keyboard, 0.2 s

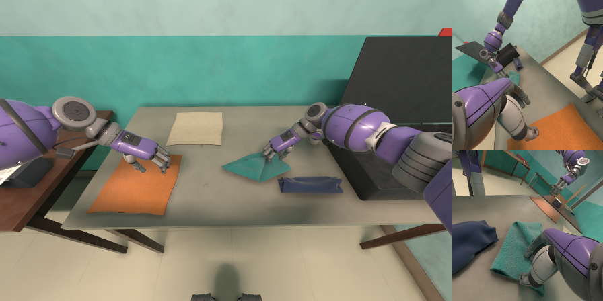R 206 496 388, -2 100 5, -97 -1 -22, 32, tips 15 23 124, 21 71 125, 4 71 125, -12 71 122. L -230 396 268, 2 100 0, -100 2 0, 50, tips 15 -15 124, 21 -79 125, 4 -79 125, -13 -80 122. Base. Head 0 49. Camera 519, 0 75 66, 100 0 0

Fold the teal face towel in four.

R> f4
